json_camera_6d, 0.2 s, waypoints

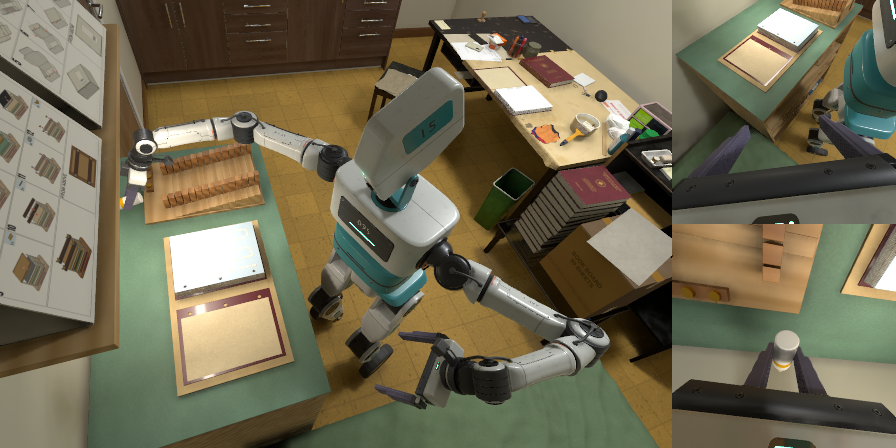R -705 -75 1256, -51 67 55, 33 74 -59, 35. L 138 331 890, -57 16 80, 48 -73 48, 128. Base. Camera 1151, 12 -58 -80
{"right": {"position": [-0.705, -0.075, 1.256], "rotation": [0.796, 0.113, 0.595, 0.335, 0.737, -0.587], "gripper": 0.035}, "left": {"position": [0.138, 0.331, 0.890], "rotation": [-0.666, -0.660, -0.347, 0.477, -0.735, 0.482], "gripper": 0.128}, "base": [0.000, 0.000, 0.000]}

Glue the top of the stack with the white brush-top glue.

{"right": {"position": [-0.722, -0.073, 1.289], "rotation": [0.743, 0.077, 0.664, 0.381, 0.768, -0.515], "gripper": 0.032}, "left": {"position": [0.138, 0.331, 0.891], "rotation": [-0.667, -0.660, -0.347, 0.477, -0.735, 0.482], "gripper": 0.128}, "base": [0.000, 0.000, 0.000]}
